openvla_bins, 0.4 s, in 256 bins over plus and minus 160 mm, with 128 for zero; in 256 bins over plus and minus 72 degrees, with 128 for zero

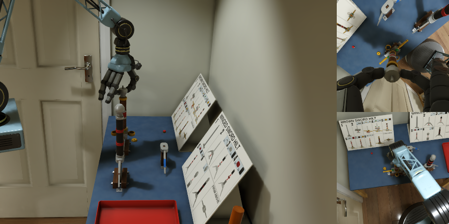R -199 -84 1544, -4 93 38, -66 26 -71, 34, tips 0 -31 158, 30 108 171, 0 26 160, -30 95 176. Camera 791, 4 -93 -37

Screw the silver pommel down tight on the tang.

129 128 128 129 100 117 62 128 123 130 128 128 128 128 135 130 128 128 128
